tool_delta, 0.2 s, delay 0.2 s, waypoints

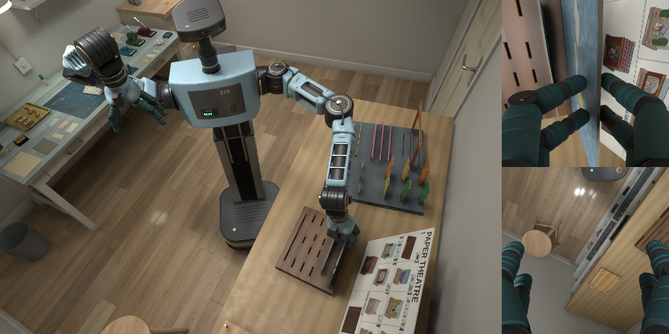R -383 532 601, 0 100 0, 100 0 8, 112, tips 19 -66 131, 19 66 131, -19 66 131, -19 -66 131. L 192 967 409, 22 97 -12, 83 -25 -50, 11, tips 19 20 135, 19 -6 129, -19 -3 126, -19 19 133. Base. Camera 1162, -10 79 60, 99 13 0

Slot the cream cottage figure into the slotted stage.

R500500500i500500500m500500500 L500500500500500500508t500504498i500496502m500495502r500502499 B500500500
